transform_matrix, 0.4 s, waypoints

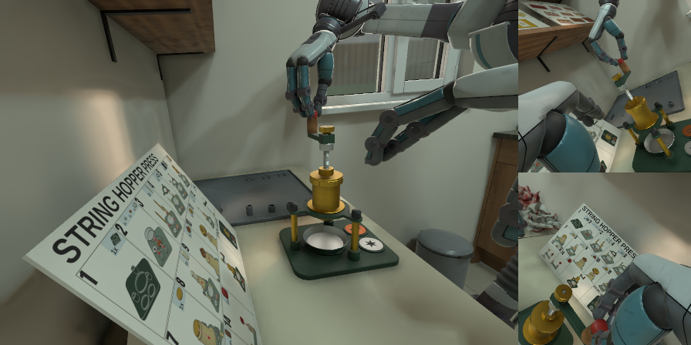R 608 -109 315, 1 0 -100, 86 51 1, 11, tips 21 37 153, 34 70 155, 9 65 154. L 535 192 235, 26 -36 -90, -51 73 -45, 119, tips 21 14 152, 30 -130 154, 6 -130 154. Base. Camera 742 435 344, -1 -95 -30, -100 4 -7
right matrix: -0.514 0.858 0.013 0.608 0.858 0.514 0.005 -0.109 -0.002 0.013 -1.000 0.315; gripper: 0.011; thumb: 0.021 0.037 0.153; index: 0.034 0.070 0.155; middle: 0.009 0.065 0.154
left matrix: -0.818 -0.513 0.258 0.535 -0.575 0.733 -0.363 0.192 -0.003 -0.446 -0.895 0.235; gripper: 0.119; thumb: 0.021 0.014 0.152; index: 0.030 -0.130 0.154; middle: 0.006 -0.130 0.154
base: 0.000 0.000 0.000

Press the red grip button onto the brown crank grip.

right matrix: -0.513 0.858 0.012 0.608 0.858 0.513 0.005 -0.110 -0.002 0.013 -1.000 0.307; gripper: 0.000; thumb: 0.023 0.054 0.148; index: 0.032 0.060 0.151; middle: 0.009 0.059 0.151
left matrix: -0.818 -0.513 0.258 0.536 -0.575 0.733 -0.363 0.192 -0.003 -0.446 -0.895 0.235; thumb: 0.021 0.013 0.152
